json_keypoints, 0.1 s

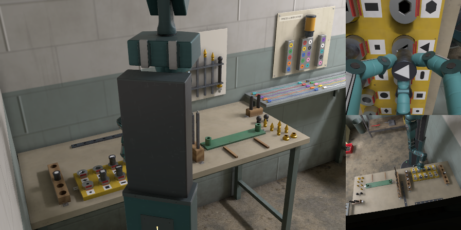R 271 257 96, 2 -1 -100, -98 -20 -1, 23, tips 0 -19 152, 19 11 152, -16 9 151. Base. Camera -1087 -334 990, 87 25 -42, 26 -96 -3
{"arm": {"points": [269.4, 258.6, 215.9, 292.3, 261.7, 96.2, 250.2, 253.3, 95.6], "thumb": [0.0, -19.4, 152.1], "index": [18.6, 10.8, 151.9], "middle": [-16.1, 9.3, 151.2]}, "base": [0.0, 0.0, 0.000]}

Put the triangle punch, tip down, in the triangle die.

{"arm": {"points": [269.4, 259.3, 211.8, 285.0, 260.1, 92.0, 257.5, 254.9, 91.6], "thumb": [0.0, 5.4, 138.3], "index": [-12.4, -5.2, 130.9], "middle": [10.9, -5.7, 133.2]}, "base": [-0.2, 0.0, 0.001]}
